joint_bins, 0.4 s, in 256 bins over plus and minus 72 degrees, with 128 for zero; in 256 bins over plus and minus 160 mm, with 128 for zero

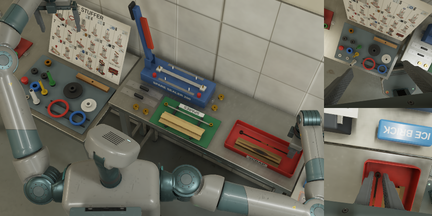R joints 100 109 -92 109 -91 98 -60, 298 -689 853, 0 0 -100, -87 50 0, 23. L joints 135 19 -125 55 -47 102 -153, 681 230 1192, 0 0 -100, 0 -100 0, 128. Torso joints 570. Base. Camera -488 -181 2447, 53 1 -85, 0 -100 -2

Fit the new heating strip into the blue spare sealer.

130 122 133 137 133 134 143 45 128 128 128 128 128 128 128 255 129 128 128 128
